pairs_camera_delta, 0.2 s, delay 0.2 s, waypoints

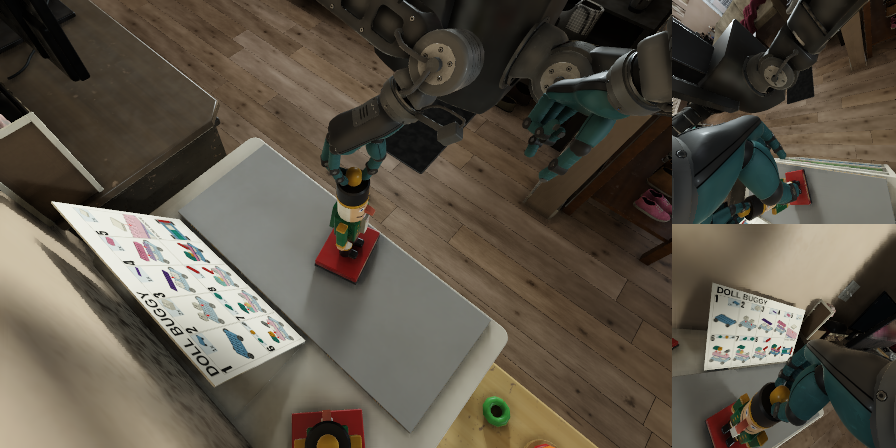R 26 -80 618, -1 49 87, -100 5 -4, 19, tips 15 26 124, 24 60 125, 7 61 125, -10 42 58. L 279 -88 528, -31 68 66, -2 69 -72, 25, tips 15 -20 124, 15 -75 126, 6 -44 74, -10 -40 66. Base. Camera 817, 2 -48 -88

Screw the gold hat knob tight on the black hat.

R: position x=+1 y=-1 z=+0 rotation rx=-0.2 ry=+15.8 rz=+28.7 grip=+2 thumb thumb_x=+0 thumb_y=-2 thumb_z=+0 index index_x=+0 index_y=+2 index_z=+0 middle middle_x=+0 middle_y=+2 middle_z=+0 ring ring_x=+0 ring_y=+0 ring_z=+1 | L: position x=-1 y=+0 z=-1 rotation rx=+0.0 ry=-0.1 rz=+0.0 grip=-1 thumb thumb_x=+0 thumb_y=+1 thumb_z=+0 index index_x=+0 index_y=+0 index_z=+0 middle middle_x=+0 middle_y=+0 middle_z=+0 ring ring_x=+0 ring_y=+0 ring_z=+0 | base forward=-1 left=+0 turn_left=+0.0
